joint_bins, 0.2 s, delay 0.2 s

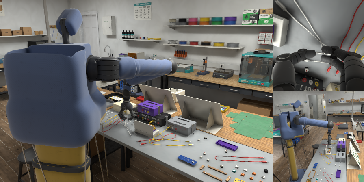R joints 84 39 -112 108 -66 -12 75, 666 -187 58, 0 2 -100, 14 99 2, 14, tips 0 -19 158, 15 18 160, -15 17 160. Torso joints 905. Base. Camera -1071 -642 890, 93 19 -30, 20 -98 -1

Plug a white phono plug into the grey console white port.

124 131 133 127 127 124 186 23 128 128 128 128 128 128 128 128 128 128 128 128 128
